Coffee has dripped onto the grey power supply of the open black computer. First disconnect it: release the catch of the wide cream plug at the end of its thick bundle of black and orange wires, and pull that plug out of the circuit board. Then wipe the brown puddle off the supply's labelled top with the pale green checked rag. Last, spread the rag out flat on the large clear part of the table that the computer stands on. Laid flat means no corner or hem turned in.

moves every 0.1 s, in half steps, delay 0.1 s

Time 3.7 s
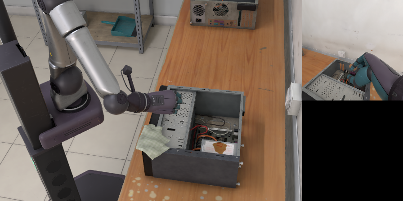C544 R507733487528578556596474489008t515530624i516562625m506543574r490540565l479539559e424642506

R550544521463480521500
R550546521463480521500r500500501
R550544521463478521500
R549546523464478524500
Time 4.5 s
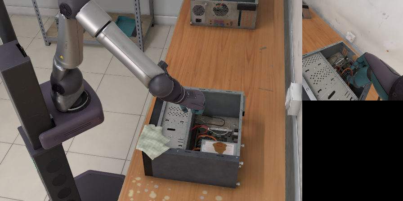C544 R523750493493597522598502520012t515528625i515566626m506543575r490540566l479539560e437646505

R548548525463478521500
R547548524463478521500
R538538519471484517500
R521522512482490511500
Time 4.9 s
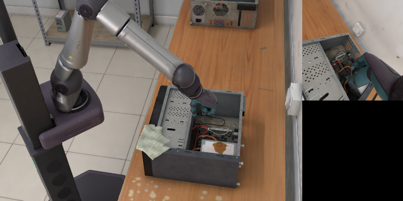C544 R531759496479598499593520531012t515527625i515566626m506543575r490540566l479539560e449650508

hold
hold
hold
R498498499
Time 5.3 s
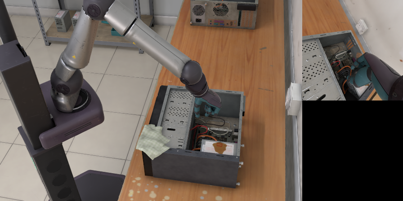C544 R533761496476597493591525532012t515527625i515566626m506543575r490540566l479539560e454652511

hold
hold
R496498499
hold
